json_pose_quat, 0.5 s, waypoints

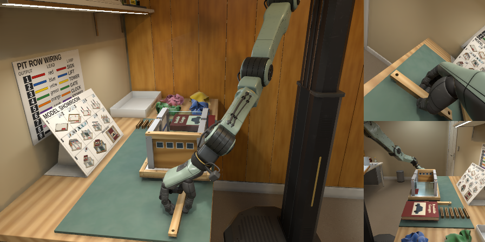R 500 565 31, 0 0 -100, 100 -8 0, 22, tips 19 36 149, 31 76 150, 8 76 151, -13 49 80. Base. Camera 431 1238 581, 7 -93 -36, -100 -6 -3
{"arm": {"position": [0.500, 0.565, 0.031], "rotation": [0.001, 0.735, 0.678, 0.001], "gripper": 0.022, "thumb": [0.019, 0.036, 0.149], "index": [0.031, 0.076, 0.150], "middle": [0.008, 0.076, 0.151], "ring": [-0.013, 0.049, 0.080]}, "base": [0.000, 0.000, 0.000]}

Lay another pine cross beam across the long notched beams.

{"arm": {"position": [0.500, 0.565, 0.048], "gripper": 0.003, "thumb": [0.022, 0.063, 0.139], "index": [0.029, 0.064, 0.146], "middle": [0.007, 0.063, 0.144], "ring": [-0.013, 0.049, 0.076]}}
